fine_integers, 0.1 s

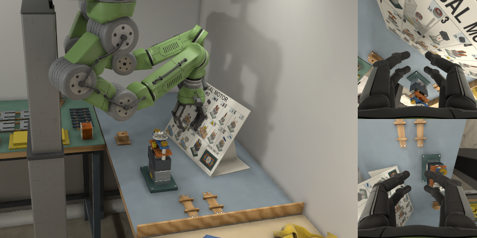R 365 -89 1049, -2 0 -100, -100 0 2, 30, tips 19 -23 147, 18 23 147, -18 23 147, -18 -22 146. L 475 200 1040, 0 0 -100, 73 -68 0, 30, tips 19 23 147, 18 -23 147, -18 -23 147, -18 23 147. Base. Camera -103 -1388 1703, 29 86 -42, 96 -29 7
36517,-8854,104915,22178,-22140,-232,2997,1858,-2304,14665,1842,2292,14669,-1842,2276,14664,-1842,-2249,14644,47501,20038,104004,28805,12486,-6,3015,1873,2317,14683,1842,-2297,14662,-1842,-2291,14653,-1842,2308,14659,0,0,0

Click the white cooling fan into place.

40546,-11391,104648,22202,-22148,-97,2985,1859,-2331,14661,1842,2308,14664,-1842,2292,14659,-1842,-2264,14639,47539,20032,103973,28809,12488,-10,2981,1869,2316,14688,1842,-2265,14653,-1842,-2326,14645,-1842,2318,14654,-1,-1,0
